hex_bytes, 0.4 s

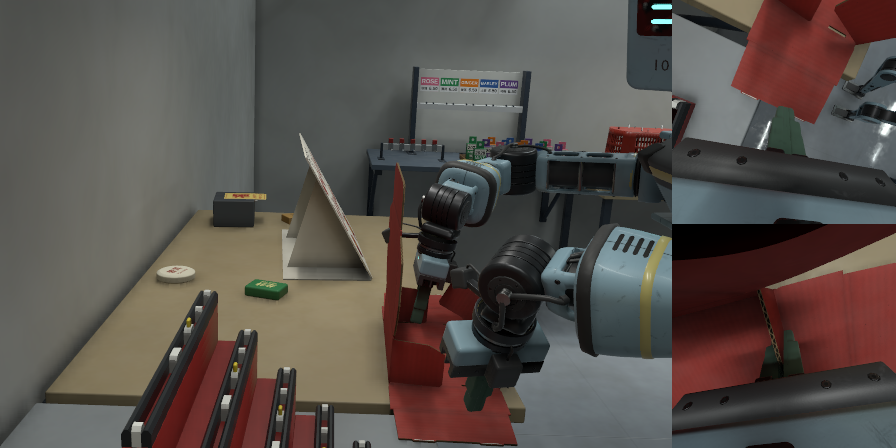R 165 467 1216, -19 98 1, 5 0 100, 2. L 188 417 804, -8 91 41, 98 -1 19, 0. Base. Camera 484, 1 24 97, 100 -4 0

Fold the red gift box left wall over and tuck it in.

800800800800800800FFF6127FE86D70481AA57FFF800800800
